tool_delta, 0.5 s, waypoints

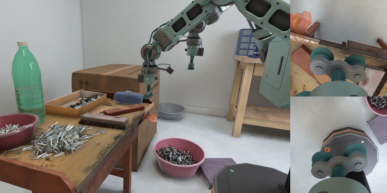R 217 98 856, 0 100 0, 29 0 96, 40. L 23 218 777, -1 100 1, -29 0 -96, 40. Camera 934, 1 27 96, 100 -4 0

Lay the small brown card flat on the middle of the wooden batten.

done
